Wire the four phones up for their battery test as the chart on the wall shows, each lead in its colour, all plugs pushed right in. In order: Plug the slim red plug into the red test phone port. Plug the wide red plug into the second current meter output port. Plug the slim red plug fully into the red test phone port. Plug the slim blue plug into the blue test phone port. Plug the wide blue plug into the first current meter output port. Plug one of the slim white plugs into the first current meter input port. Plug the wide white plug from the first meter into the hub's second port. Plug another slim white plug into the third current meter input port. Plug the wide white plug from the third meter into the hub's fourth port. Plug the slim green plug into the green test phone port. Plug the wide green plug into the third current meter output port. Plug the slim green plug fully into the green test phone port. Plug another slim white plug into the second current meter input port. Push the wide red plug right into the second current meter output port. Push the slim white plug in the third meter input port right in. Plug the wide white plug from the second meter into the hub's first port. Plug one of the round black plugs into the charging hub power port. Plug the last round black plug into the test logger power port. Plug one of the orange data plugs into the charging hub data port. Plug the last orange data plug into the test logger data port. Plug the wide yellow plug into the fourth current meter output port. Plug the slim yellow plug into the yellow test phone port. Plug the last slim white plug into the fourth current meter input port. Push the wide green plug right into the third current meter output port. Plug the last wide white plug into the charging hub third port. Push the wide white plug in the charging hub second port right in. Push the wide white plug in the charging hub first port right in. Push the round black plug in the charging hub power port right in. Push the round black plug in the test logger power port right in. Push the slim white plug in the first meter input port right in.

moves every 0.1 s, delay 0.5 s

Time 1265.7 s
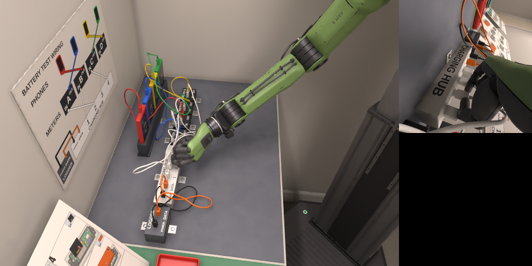C547 R476694413408537510489499401004t518533606i519560608m507545563r490543555e578637461

hold
hold
hold
hold
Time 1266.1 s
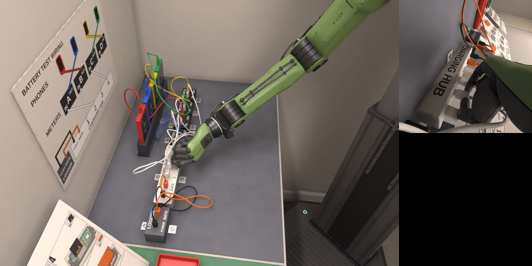C547 R476694413408537510489499401004t517533606i519560608m507545563r490543555e578637460

R497508504
R497508505
hold
Rt505519489i504480486
R498508504
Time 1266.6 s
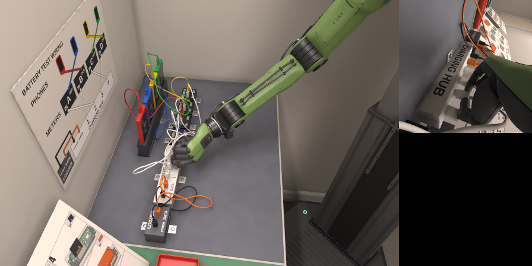C547 R476694413408537510488499401004t517533606i519560608m507545563r490543555e577637460

hold
hold
hold
R498505503t502510495i502489494
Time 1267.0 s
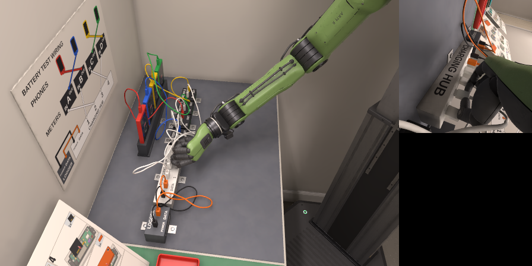C547 R476694413408537510488499401004t517533606i519560608m507545563r490543555e577637460

R498504502t500501500i500499500
R498503501t500498500i500501500
R499501500t500497500i500503500
R498497499500501499500t501496501
R497493498500501498500t501497501
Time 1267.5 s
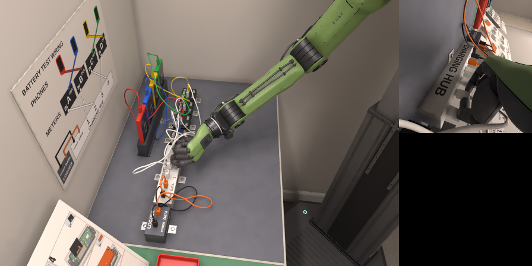C547 R476695413408537510488499401004t518533606i518560608m507545563r490543555e577637460

R495490499i499502500
R494489499t499498500
R496493500i499502501
Rt499499500
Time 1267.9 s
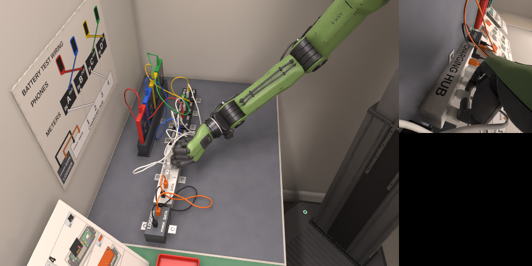C547 R476695413408538511488500401006t518532606i518561608m507545563r490543555e578637460

Rt499501500
hold
hold
R499499499t499501500
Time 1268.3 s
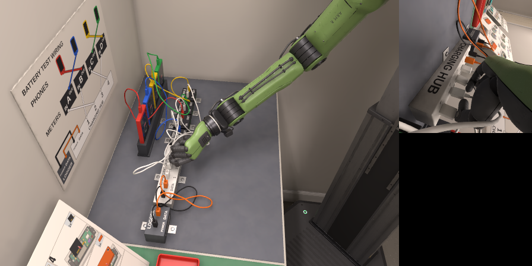C547 R475692413409539512487500401009t519529606i518563608m507545563r490543555e577636461

R500499499
R501498499t499501500i500499500
Ri500500499m500499503r500499503
R501499499t499501500m500500506r500499505
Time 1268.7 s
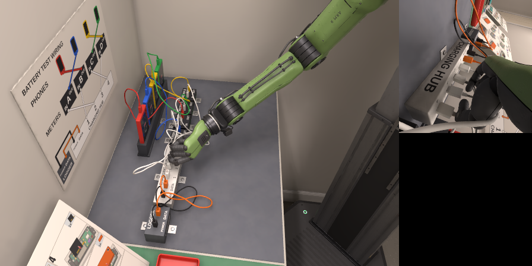C547 R474691413409539512487500401010t518530606i518564608m507545563r490543555e577636462

Rt499501500m500500506r500499506
Rm500500506r500499505
Rm500499505r500499505
Rt500501500m499499505r500498505
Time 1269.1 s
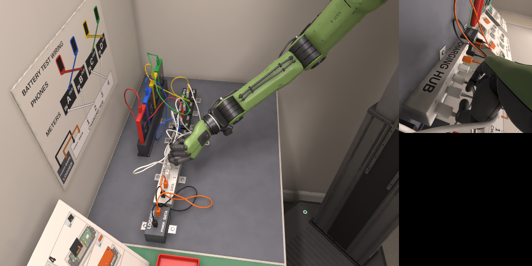C547 R475691413409539512487500401009t518530606i518563608m507545563r490543555e577636462

Rt500505500i500496500
hold
Ri501495500
Ri501495500
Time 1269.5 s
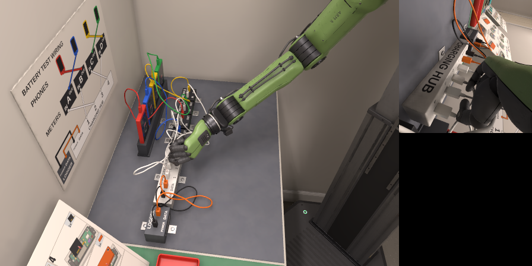C547 R475690413409539512487500401008t517531606i518564607m507544570r490542562e577636462

Ri501495500
Rt500501500i500495500
Rt500502500i500495500
Rt501503500i501494500
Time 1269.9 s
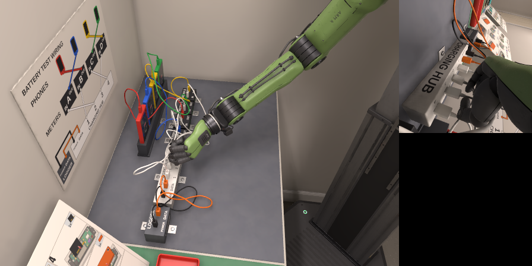C547 R475690413409539512487500401002t517535606i518561608m506543574r490540566e577636462

Ri501494499
Rt501503500i501494499
Rt500502499i500497498
Rt501506496i501493495m500500498r500501498
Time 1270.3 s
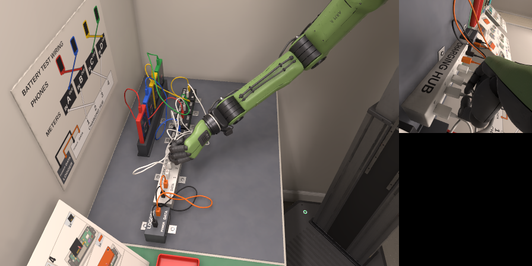C547 R475690412409539512487500401000t517536607i518557609m506543574r490540566e577636462

Rt501510494i502489493m501500497r500500497
Rt502511493i503488492
Rt502511494m500500497r500500497
Rr500500497
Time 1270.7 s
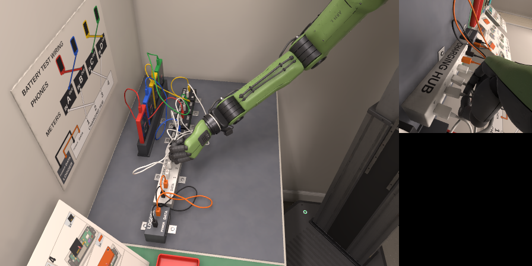C547 R475690412409539511487500401000t517537607i519553609m506543574r490540566e578636462

Rt501509495i502491494r500500498
Rt501503498i501498497m500500501r500500502
Rt500498500i499505499m500500502r500500504
Rt500496501i499507500m500499503r500500505
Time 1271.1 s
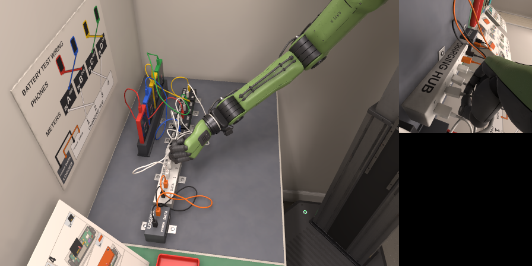C547 R475690413409539512487500401000t517538606i519552608m507543572r490540563e578636462

Rt500495501i499507500m500500502r500500503
Rt500496501i499506501m500500502
Rt500499501
hold
Rt500501500
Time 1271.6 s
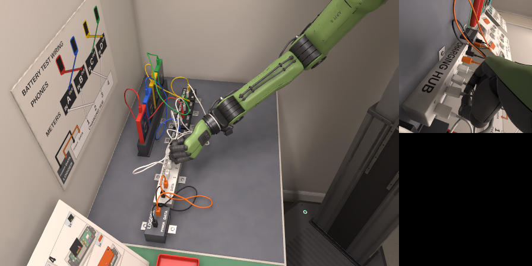C547 R475690413409539512487500401000t517538605i519554607m506543571r490540563e578636462

hold
Ri500500501
R501500500
R502500499
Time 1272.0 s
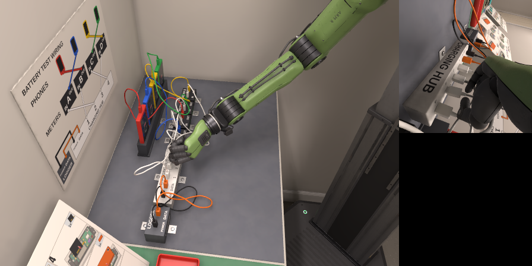C547 R475691413409539512487500401003t517534606i518561608m506543573r490540566e578636462

R503500499
R503500500500500500500i500499500
Ri500498499
R500500500
hold
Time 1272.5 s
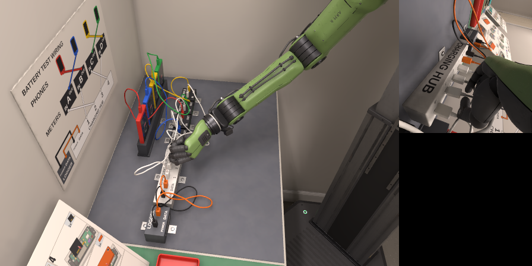C547 R475691413409539511488500401002t517535606i518561608m506543574r490540566e578636462

Rt500499500i500499500
Rt500503500i501495500
Rt500504500
Ri500495500
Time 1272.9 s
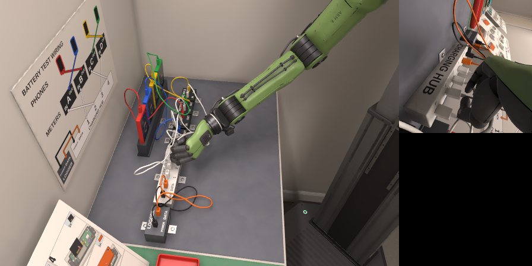C547 R476691413409540511488500401002t517535606i518560608m506543574r490540566e578636463

Ri500495500
Rt500499500i500495500
Rt501500498i501497498
Rt501507496i502493495m500501498r500500497
Rt501512494i502490493m500500497
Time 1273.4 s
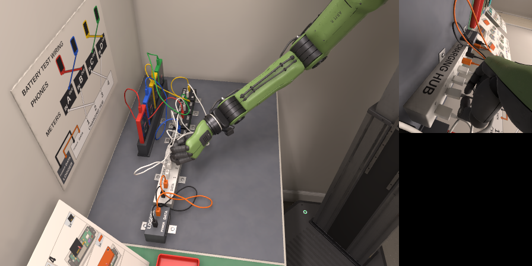C547 R476691412409540511488500401000t517536606i519556608m506543574r490540566e578636463

Rt501512494i502490494m500500497r500500497
Rt501510495i501491495m500500497r500500497
Rt501506497i501494497m500500497r500500497
Rt501505497i501495497m500500497r500500497
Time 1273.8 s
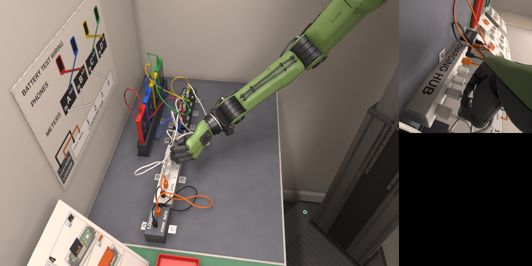C547 R476691412409540511488500401000t517536607i519553609m506543574r490540566e578636463

Rm500500497r500500497
Rm500500497
R499501500m500500497r500501497
R499502501
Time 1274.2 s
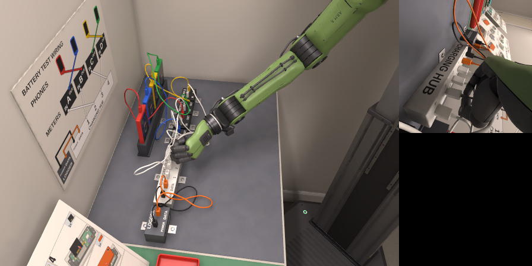C547 R476691412409540511488500401000t517538606i519552608m506543570r490540563e578636463

R499502501i501494497m500501498
R499503501t501507497r500501499
R499505501t501508496i501492496
R499506501t502509496i502491495m500501499r500502499
